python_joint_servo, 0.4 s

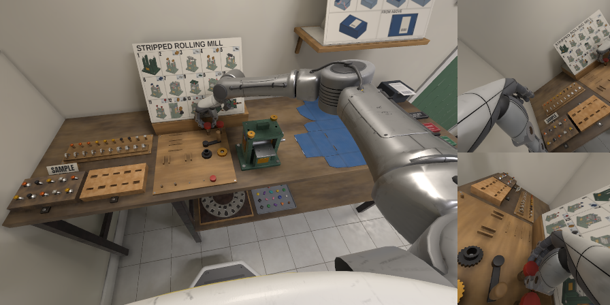R joints 78 35 -85 79 99 -38 -18, 726 -10 60, 0 0 -100, 33 94 0, 27, tips 15 29 134, 26 72 135, 7 72 135, -11 47 60. L joints -1 89 47 123 95 -98 32, 435 517 445, 0 0 -100, -100 0 0, 104, tips 9 10 133, 25 -112 135, 6 -113 135, -11 -113 131. Torso joints 718. Base. Head -9 51. Camera 130 -10 602, 61 -10 -78, -16 -99 0
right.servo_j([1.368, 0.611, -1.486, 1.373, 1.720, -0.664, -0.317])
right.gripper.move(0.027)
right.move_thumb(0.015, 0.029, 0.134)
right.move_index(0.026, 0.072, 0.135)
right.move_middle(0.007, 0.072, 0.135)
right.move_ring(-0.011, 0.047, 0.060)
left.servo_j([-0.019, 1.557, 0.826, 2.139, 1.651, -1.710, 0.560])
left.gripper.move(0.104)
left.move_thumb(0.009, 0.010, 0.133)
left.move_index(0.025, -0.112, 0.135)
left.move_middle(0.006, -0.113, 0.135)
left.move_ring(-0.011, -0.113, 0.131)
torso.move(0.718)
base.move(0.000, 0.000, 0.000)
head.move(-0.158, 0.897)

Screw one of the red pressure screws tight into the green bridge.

right.servo_j([1.386, 0.628, -1.476, 1.395, 1.724, -0.682, -0.303])
right.gripper.move(0.012)
right.move_thumb(0.016, 0.042, 0.131)
right.move_index(0.025, 0.064, 0.133)
right.move_middle(0.006, 0.066, 0.133)
left.servo_j([-0.019, 1.556, 0.827, 2.139, 1.651, -1.711, 0.560])
